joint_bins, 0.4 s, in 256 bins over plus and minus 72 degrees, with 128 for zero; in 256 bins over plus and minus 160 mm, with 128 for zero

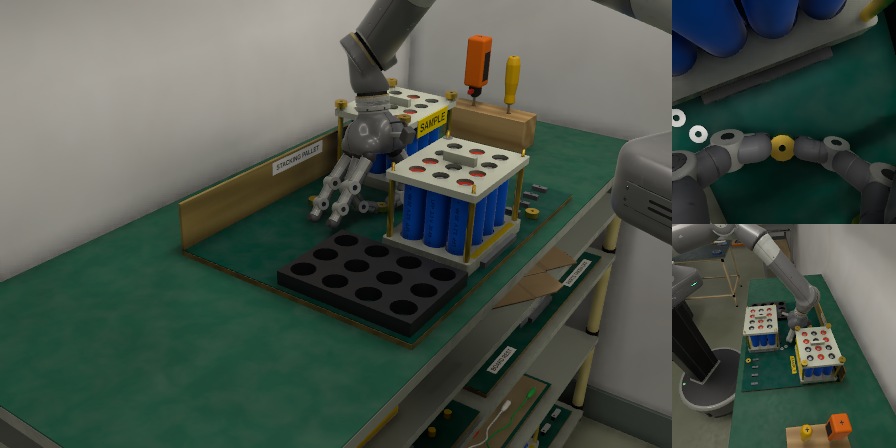R joints -27 70 -26 69 12 75 -119, 642 147 18, -27 3 -96, -2 100 4, 18, tips 0 -23 157, 30 118 163, 0 18 158, -30 120 161. Torso joints 836. Base. Camera -393 843 623, 77 -45 -45, -50 -87 2

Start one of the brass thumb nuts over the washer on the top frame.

126 123 125 131 127 132 126 4 128 129 128 128 121 132 128 127 128 128 124 131 129 128 128 128
